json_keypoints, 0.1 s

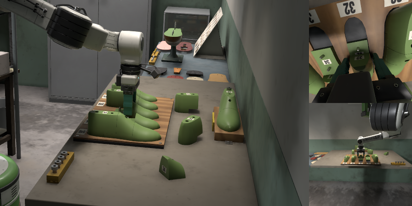R 510 411 40, 0 0 -100, -77 64 0, 65. Base. Camera 1854 -397 566, -79 53 -31, 55 84 5
{"arm": {"points": [509.8, 411.0, 159.5, 542.6, 384.2, 39.5, 477.5, 438.3, 39.5]}, "base": [0.0, 0.0, 0.000]}

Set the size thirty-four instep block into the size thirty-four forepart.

{"arm": {"points": [512.1, 410.6, 183.2, 544.7, 383.6, 63.2, 480.1, 438.2, 63.2]}, "base": [-0.1, -0.1, 0.000]}
